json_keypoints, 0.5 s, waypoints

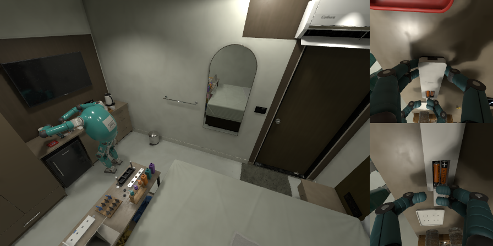R 443 53 28, -4 -22 -97, 98 -21 1, 16, tips 0 -17 129, 12 16 131, -12 15 130. L 489 190 20, -7 -29 -96, 98 -22 -1, 44, tips 0 32 145, 12 -29 146, -12 -29 146. Base. Camera -1501 1485 1414, 12 -81 -57, -99 -16 2
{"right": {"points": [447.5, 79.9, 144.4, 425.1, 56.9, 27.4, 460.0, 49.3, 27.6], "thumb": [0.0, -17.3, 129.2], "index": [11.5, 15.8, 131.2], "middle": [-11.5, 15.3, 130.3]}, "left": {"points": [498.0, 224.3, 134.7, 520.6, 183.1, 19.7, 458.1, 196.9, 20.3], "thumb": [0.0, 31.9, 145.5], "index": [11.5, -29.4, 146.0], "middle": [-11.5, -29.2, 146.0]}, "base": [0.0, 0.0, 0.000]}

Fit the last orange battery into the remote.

{"right": {"points": [449.0, 83.7, 130.7, 426.7, 61.3, 13.5, 462.4, 53.8, 13.9], "thumb": [0.0, -17.2, 129.3], "index": [11.5, 15.6, 130.7], "middle": [-11.5, 14.5, 130.2]}, "left": {"points": [498.1, 224.5, 134.8, 513.3, 185.0, 19.8, 465.5, 195.5, 20.3], "thumb": [0.0, 8.8, 139.0], "index": [11.5, -11.6, 141.4], "middle": [-11.5, -10.6, 140.4]}, "base": [-0.3, 0.0, 0.000]}
